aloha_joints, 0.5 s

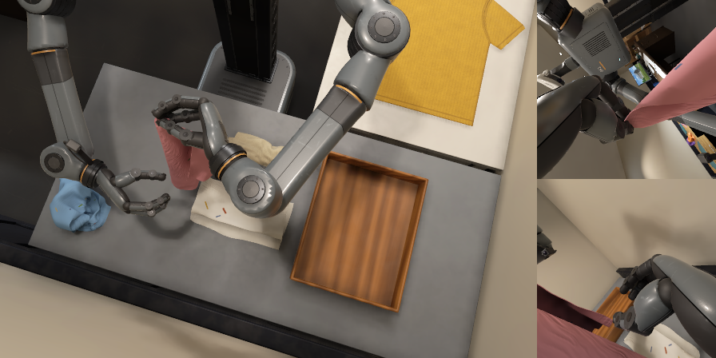R joints 58 23 -76 38 -4 55 147, 642 73 299, -49 85 -21, 86 50 -1, 30, tips 17 23 123, 26 70 124, 6 70 125, -15 70 121. L joints 64 60 -65 70 -14 98 -2, 544 102 499, 10 -98 -18, 99 10 0, 0, tips 14 -42 123, 24 -49 125, 6 -51 125, -13 -48 121. Torso joints 819. Base. Camera 721 349 1165, -19 -6 -98, -30 95 0
[1.110, 1.040, -1.133, 1.228, -0.243, 1.703, -0.042, 0.00, 0.014, -0.042, 0.123, 0.024, -0.049, 0.125, 0.006, -0.051, 0.125, -0.013, -0.048, 0.121, 1.020, 0.393, -1.331, 0.659, -0.078, 0.963, 2.562, 0.32, 0.017, 0.023, 0.123, 0.026, 0.070, 0.124, 0.006, 0.070, 0.125, -0.015, 0.070, 0.121, 0.819, 0.000, 0.000, 0.000]

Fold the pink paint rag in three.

[1.111, 1.040, -1.133, 1.229, -0.243, 1.703, -0.042, 0.00, 0.020, -0.066, 0.112, 0.023, -0.033, 0.117, 0.006, -0.043, 0.121, -0.013, -0.048, 0.121, 0.998, 0.407, -1.321, 0.755, -0.103, 0.881, 2.561, 0.32, 0.017, 0.023, 0.123, 0.026, 0.069, 0.124, 0.006, 0.070, 0.124, -0.015, 0.070, 0.121, 0.819, 0.000, 0.000, 0.000]
